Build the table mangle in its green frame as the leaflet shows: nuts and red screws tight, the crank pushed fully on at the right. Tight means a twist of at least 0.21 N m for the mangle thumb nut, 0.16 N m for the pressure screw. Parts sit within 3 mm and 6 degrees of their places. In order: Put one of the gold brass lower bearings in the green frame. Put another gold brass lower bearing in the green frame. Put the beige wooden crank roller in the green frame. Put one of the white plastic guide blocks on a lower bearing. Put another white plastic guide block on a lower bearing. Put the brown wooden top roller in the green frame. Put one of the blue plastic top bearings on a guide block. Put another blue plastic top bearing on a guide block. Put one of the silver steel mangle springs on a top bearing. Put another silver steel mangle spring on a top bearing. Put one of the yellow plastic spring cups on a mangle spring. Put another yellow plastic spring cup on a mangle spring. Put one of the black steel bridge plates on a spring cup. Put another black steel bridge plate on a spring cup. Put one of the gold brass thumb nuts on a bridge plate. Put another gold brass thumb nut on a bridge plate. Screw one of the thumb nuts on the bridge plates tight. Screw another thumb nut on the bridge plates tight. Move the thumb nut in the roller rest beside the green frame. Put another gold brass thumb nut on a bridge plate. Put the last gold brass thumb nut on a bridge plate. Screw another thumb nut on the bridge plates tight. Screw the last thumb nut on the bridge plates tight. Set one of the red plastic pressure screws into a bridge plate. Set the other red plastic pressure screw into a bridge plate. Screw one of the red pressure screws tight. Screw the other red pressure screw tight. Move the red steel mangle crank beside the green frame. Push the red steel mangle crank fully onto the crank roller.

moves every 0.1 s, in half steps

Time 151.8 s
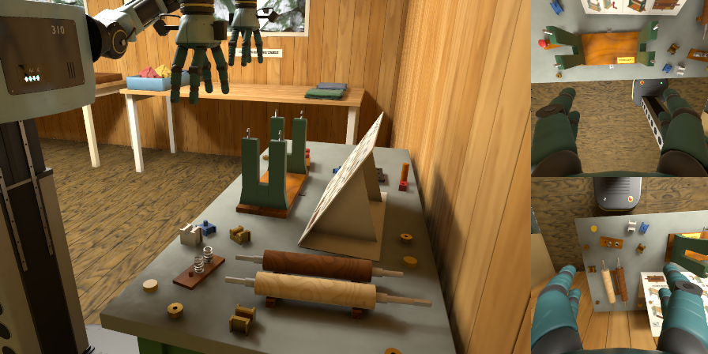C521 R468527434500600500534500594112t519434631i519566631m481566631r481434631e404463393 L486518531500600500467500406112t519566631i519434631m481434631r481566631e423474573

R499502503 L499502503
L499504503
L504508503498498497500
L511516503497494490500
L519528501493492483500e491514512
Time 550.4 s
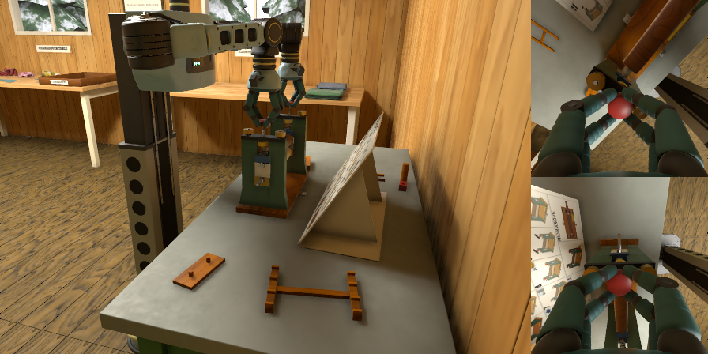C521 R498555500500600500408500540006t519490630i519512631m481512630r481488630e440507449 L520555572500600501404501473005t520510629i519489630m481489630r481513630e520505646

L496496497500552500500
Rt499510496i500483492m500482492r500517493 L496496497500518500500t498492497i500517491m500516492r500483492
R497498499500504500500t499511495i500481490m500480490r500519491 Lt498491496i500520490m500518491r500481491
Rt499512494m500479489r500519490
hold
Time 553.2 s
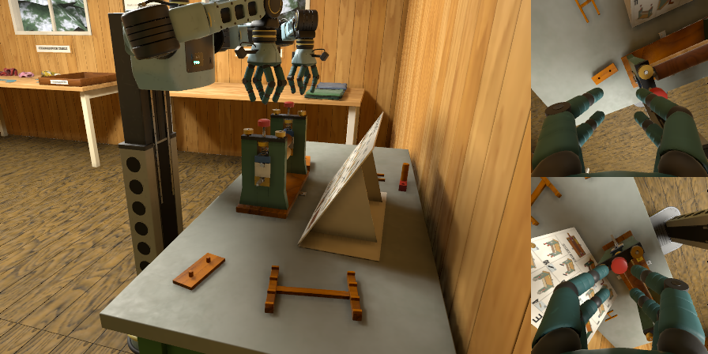C521 R498539500500600500431500572028t519478631i519523631m481522631r481478631e441501450 L532545583500600500434500425042t519529631i519471631m481471631r481529631e516500656

L549524546501390497500
L548524544502390499500
L545524543502390499500
L544524542501390497500
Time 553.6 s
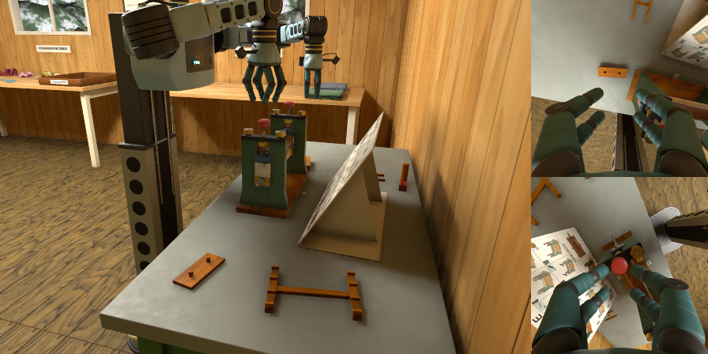C521 R498539500500600500431500572028t519478631i519523631m481522631r481478631e441501450 L542550592500600501501501400042t519529631i519471631m481471631r481529631e514502661

L543524540501390497500
L543526540499390498500
L543524540499390498500
L540526539500390500500
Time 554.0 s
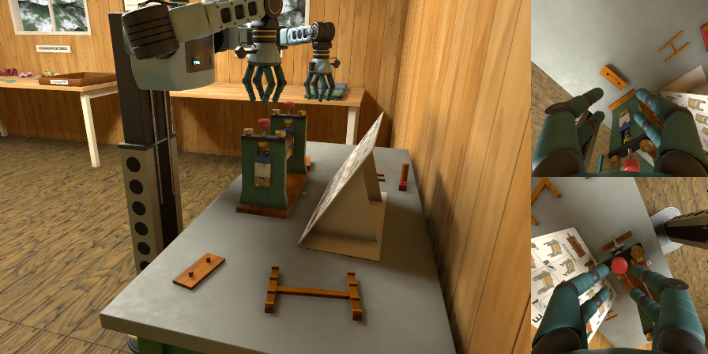C521 R498539500500600500431500572028t519478631i519523631m481522631r481478631e441501450 L550554599500600500561500421042t519529631i519471631m481471631r481529631e512504664

L540524539502390499500
L540526539502390499500
L540526539501390497500
L540528539501390497500e492504511
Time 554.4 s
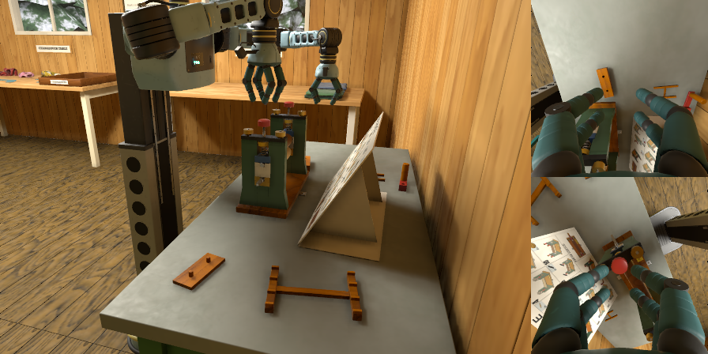C521 R498539500500600500431500572028t519478631i519523631m481522631r481478631e441501450 L556558605500600500594500466042t519529631i519471631m481471631r481529631e511506665

L542528538501390497500e495502507
L542530538500390500500
L542530538499390498500
L540534539501392497500
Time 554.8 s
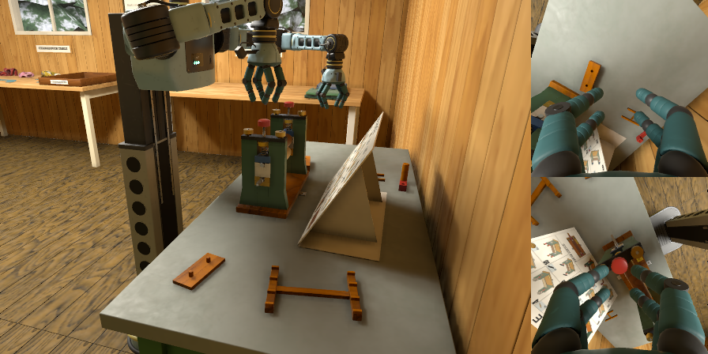C521 R498539500500600500431500572028t519478631i519523631m481522631r481478631e441501450 L564563612500600500595500530042t519529631i519471631m481471631r481529631e510507666

L541536541501392497500
L541540541502390499500
L543544540500390500500
L542550538501390497500
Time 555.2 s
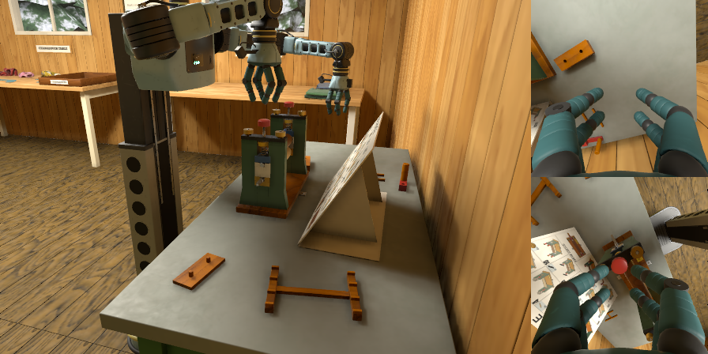C521 R498539500500600500431500572028t519478631i519523631m481522631r481478631e441501450 L572571620499600500551500586042t519529631i519471631m481471631r481529631e511509665

L539558537501390497500
L536566535501392497500
L526568526501404497500
L516564516501422497500
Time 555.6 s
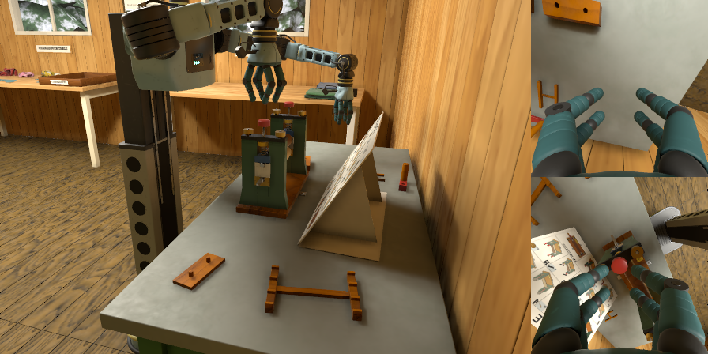C521 R498539500500600500431500572028t519478631i519523631m481522631r481478631e441501450 L578581625500600500499500600042t519529631i519471631m481471631r481529631e512513662

L507544508501450497500
hold
L500506500499492498500
L497500499
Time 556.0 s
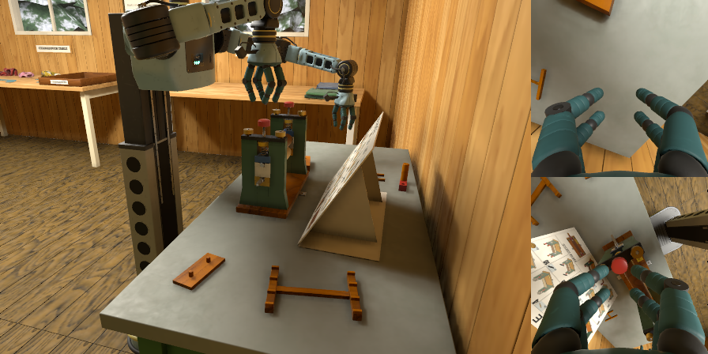C521 R498539500500600500431500572028t519478631i519523631m481522631r481478631e441501450 L579586627500600500477500597042t519529631i519471631m481471631r481529631e513516660

hold
hold
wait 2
B506498493
B517495481
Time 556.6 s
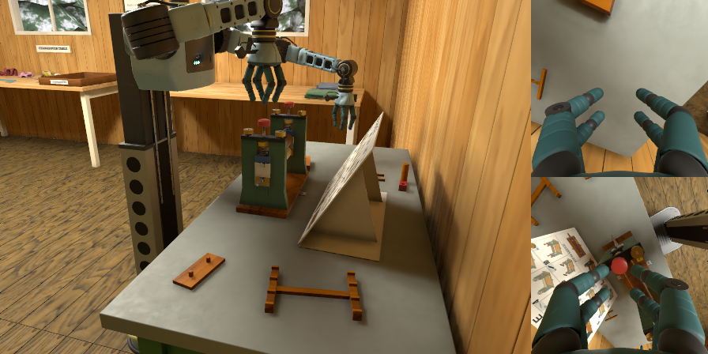C521 R498539500500600500431500572028t519478631i519523631m481522631r481478631e441501449 L580586626501600500478500598042t519529631i519471631m481471631r481529631e514516659

B530491468
B539488459
B545486453
B546485451
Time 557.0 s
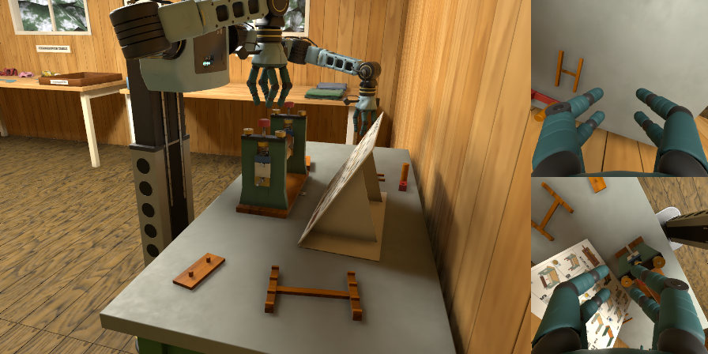C521 R502539482500600500440500580028t519478631i519523631m481522631r481478631e439501438 L597586597500600500489500599042t519529631i519471631m481471631r481529631e535516639

B543486452
B537488459
B528492469
B517495482
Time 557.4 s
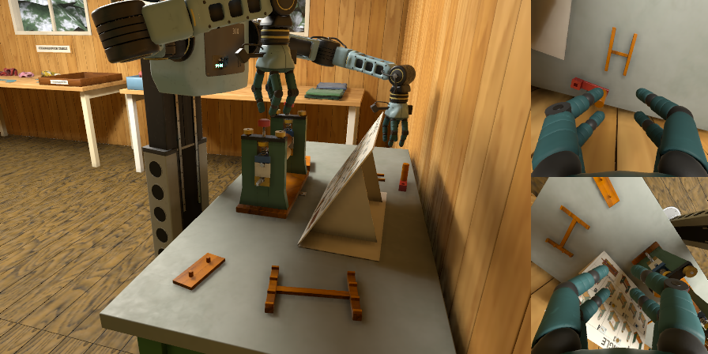C521 R503539461500600500450500586028t519478631i519523631m481522631r481478631e435501427 L612586565500600501501499600042t519529631i519471631m481471631r481529631e555515615

hold
hold
hold
hold
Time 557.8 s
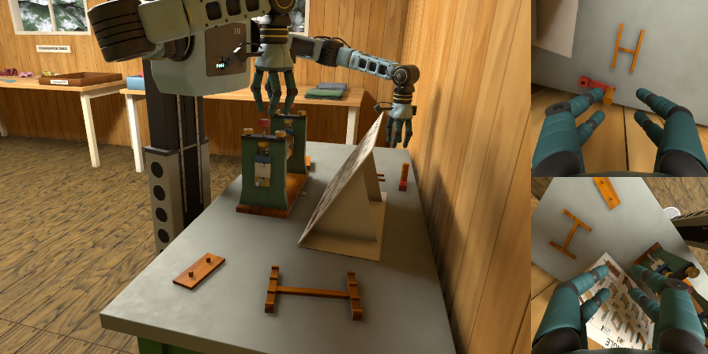C521 R502539461500600500451500587028t519478631i519523631m481522631r481478631e435501426 L613586563501600500502500600042t519529631i519471631m481471631r481529631e557515612

hold
hold
hold
hold
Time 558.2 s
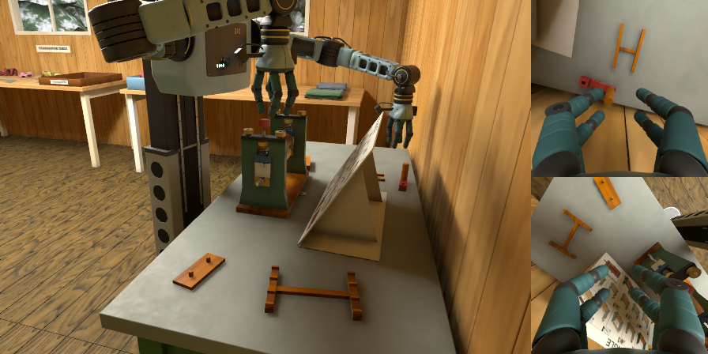C521 R503539460500600500451500587028t519478631i519523631m481522631r481478631e435501426 L613586562500600500502500600042t519529631i519471631m481471631r481529631e557516612

hold
hold
hold
L510510490495510487500t500499500i500503500m500503500r500498500
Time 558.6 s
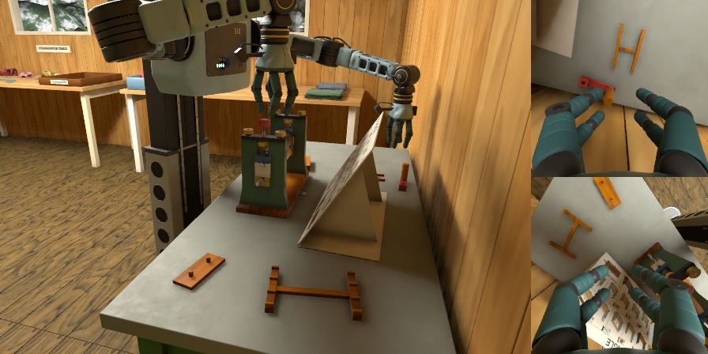C521 R503539460500600500451500587028t519478631i519523631m481522631r481478631e435501426 L613586563500600500502500600042t519529631i519471631m481471631r481529631e557516612

L523520480491520473500t500494499i500511498m500510498r500490498
L534534471486532455500t500497499i500505499m500504499r500496499
L540542468486540443500t500491498i500513497m500512497r500488497
L538548469486542439500t500501501i500497501m500497501r500502501
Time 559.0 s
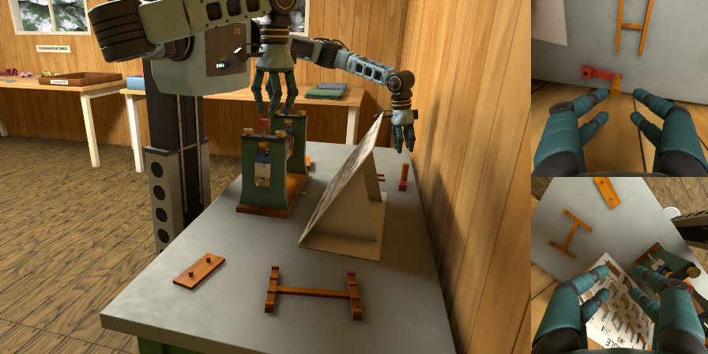C521 R503539460500600500451500587028t519478631i519523631m481522631r481478631e435501426 L619591559521598493518503598030t519525630i519478630m481477630r481523630e556517615

L528552473490538441500
L515552482493528456500m500494502
L503548489495518471500
L497534495i500498500
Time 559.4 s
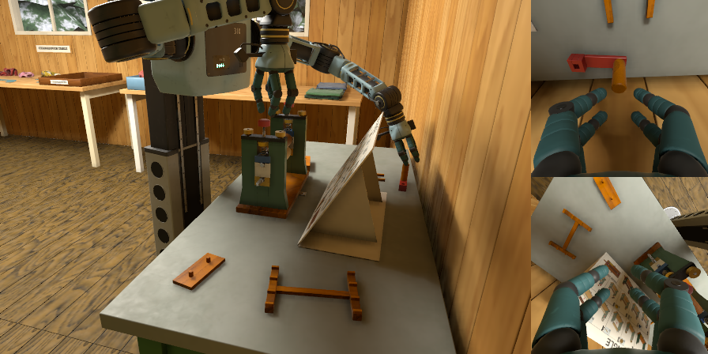C521 R503539460500600500451500587028t519478631i519523631m481522631r481478631e435501426 L624599555543589484535500594034t519526631i519475631m481475631r481525631e554521618

hold
L496506500498502497500
hold
hold
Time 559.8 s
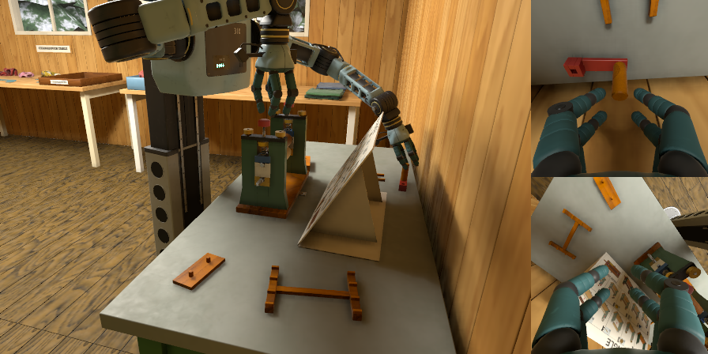C521 R503539460500600500451500587028t519478631i519523631m481522631r481478631e435501426 L624602555546587481537500593036t519526631i519474631m481474631r481525631e553522618

hold
L499504498
L499510498502500499500
L499520498
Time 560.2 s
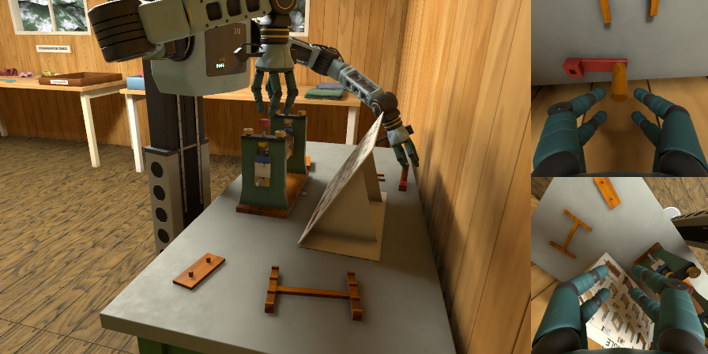C521 R503539460500600500451500587028t519478631i519523631m481522631r481478631e435501426 L624603555546587481538500593036t519526631i519474631m481474631r481525631e553523618

L497526499
L498530501
L496530500
L496522500
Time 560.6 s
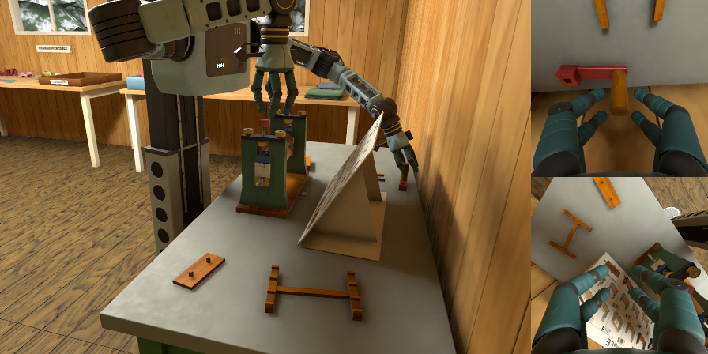C521 R503539460500600500451500587028t519478631i519523631m481522631r481478631e435501426 L625607555546587482538499593036t519526631i519474631m481474631r481525631e553525616

hold
hold
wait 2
Lt500488500i500512500m500512500r500489500
hold
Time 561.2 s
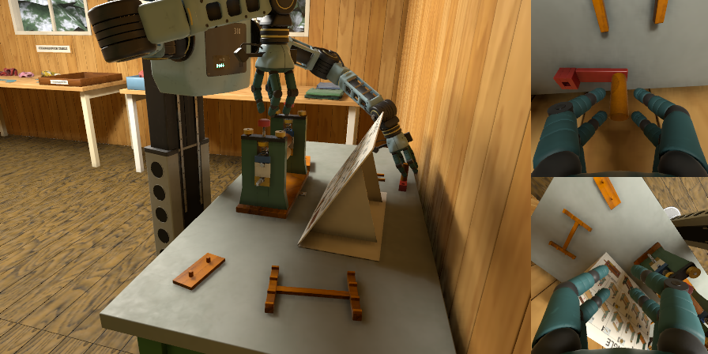C521 R503539460500600500451500587028t519478631i519523631m481522631r481478631e435501426 L624609555547587482538499593033t519525631i519475631m481475631r481524631e553526615

Lt500493500i500506500m500506500r500494500
Lt500492497i500513496m500513496r500487496
Lt500485492i500525488m500523488r500477489
Lt500479489i500532482m500530482r500470483
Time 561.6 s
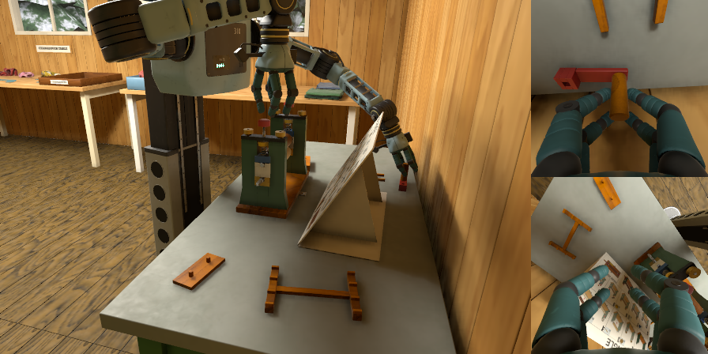C521 R503539460500600500451500587028t519478631i519523631m481522631r481478631e435501426 L624609555547587482538499593016t519516630i519483631m481491628r481509628e553526615

L497486499t500481491i500530484m500522487r500479488
L497464499t500481492i500531484m500518490r500482490
L497438499t500480491i500532483m500519489r500481489
L496416497500502500500
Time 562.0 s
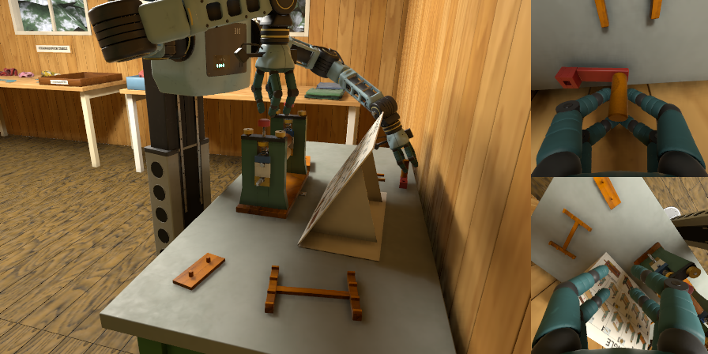C521 R503539460500600500451500587028t519478631i519523631m481522631r481478631e435501426 L625604555547586482538499593015t519515630i519484631m481495627r481505627e553524617

L496392497501504502500t500481492e500452532
L496366497501506502500i500531484m500518490r500482490
L497346499501508502500
L496336497498508501500t500482492i500530484m500517490r500483490
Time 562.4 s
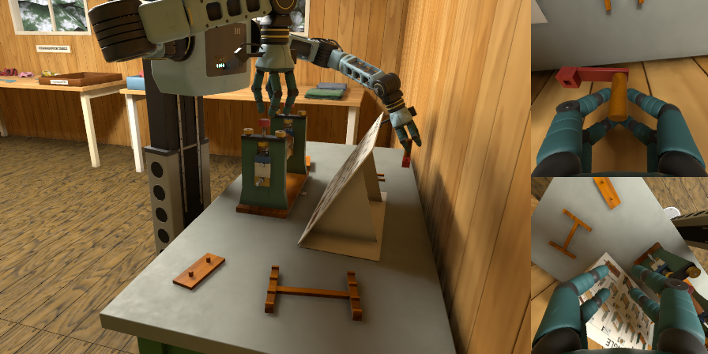C521 R503539460500600500451500587028t519478631i519523631m481522631r481478631e435501426 L625584555546587481540499592015t519515630i519483631m481495627r481505627e553516623

L495332496498510501500t500483493r500484491
L489332492501510502500i500529485m500516491
L478334485501512502500t500484493i500528485m500515491r500485491
L461340476501512502500t500484494i500528486r500485492e501454506
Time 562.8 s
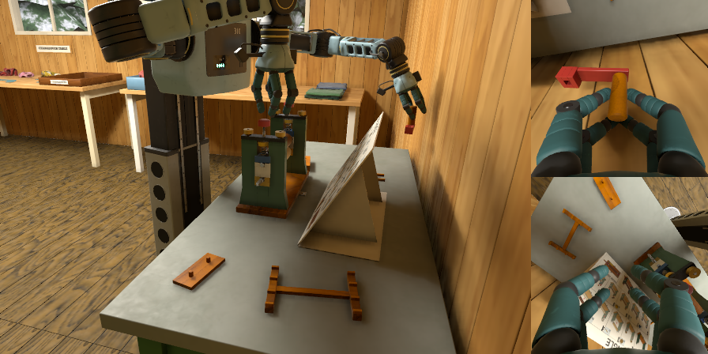C521 R503539460500600500451500587028t519478631i519523631m481522631r481478631e435501426 L623556554544587478545499589015t518515630i519483631m481495627r481505627e552508626

L435356463500512500500m500515492r500486492
L409382448500512500500t500485494m500514492
L382424433501514502500i500527486
L367466423501514502500i500526487m500513493r500487493
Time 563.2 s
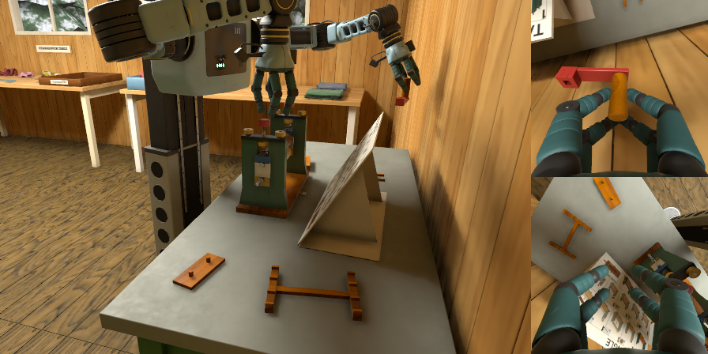C521 R503539460500600500451500587028t519478631i519523631m481522631r481478631e435501426 L613537548543587475551499586015t518515630i519483631m481495627r481505627e553502626

L361500413501514502500
L364518402498512501500t500486495i500525488r500488494
L371526394499512503500m500512494e523504443
L379530382499512503500e527500423
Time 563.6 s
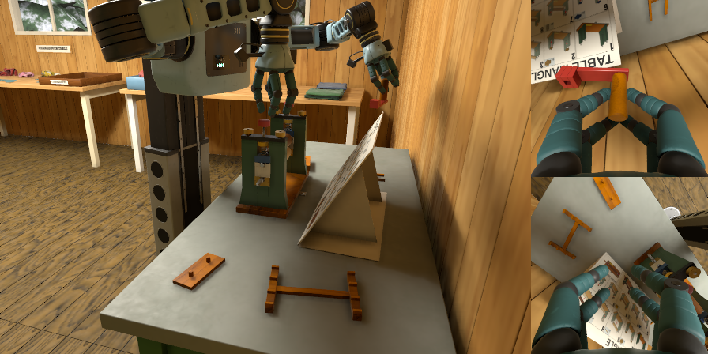C521 R503539460500600500451500587028t519478631i519523631m481522631r481478631e435501426 L588537531541587472557499582015t518515630i519483631m481495627r481506627e556502619

L386530376499512503500r500489494
L394532369498512501500t500487495i500524489m500511494
L403530364498512501500i500523489r500490495
L410530360498510501500t500488495m500510495
